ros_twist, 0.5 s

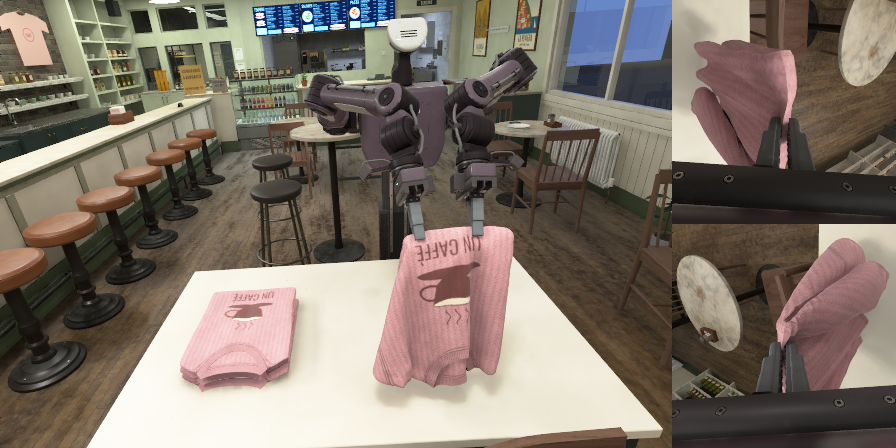R 752 -31 408, 56 12 -82, -82 -6 -57, 3. L 743 82 408, 57 -5 -82, 82 6 57, 7. Base. Camera 1433 -131 752, -90 -8 -42, -6 100 -7

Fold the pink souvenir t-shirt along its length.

right_twist: {linear: {x: 0.055, y: 0.017, z: -0.042}, angular: {x: 0.01, y: -0.07, z: 0.01}}
right_gripper: {position: 0.001}
left_twist: {linear: {x: 0.055, y: 0.016, z: -0.043}, angular: {x: 0.01, y: -0.08, z: 0.00}}
left_gripper: {position: 0.005}
cmd_vel: {linear: {x: 0.000, y: 0.000}, angular: {z: 0.000}}
